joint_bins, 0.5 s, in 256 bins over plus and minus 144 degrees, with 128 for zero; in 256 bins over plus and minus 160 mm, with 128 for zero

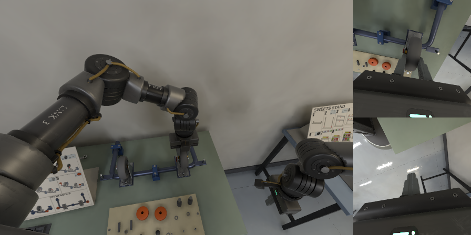R joints 81 46 -117 125 -65 -24 65, 360 -300 167, 0 0 -100, 99 17 0, 0. L joints 88 2 -116 85 -64 1 11, 505 43 194, 0 1 -100, 30 -95 -1, 30. Torso joints 927. Base. Camera 130 12 817, 68 10 -73, 15 -99 0

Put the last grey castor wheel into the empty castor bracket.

128 128 128 128 128 128 128 0 126 128 127 126 129 127 127 0 128 128 128 128
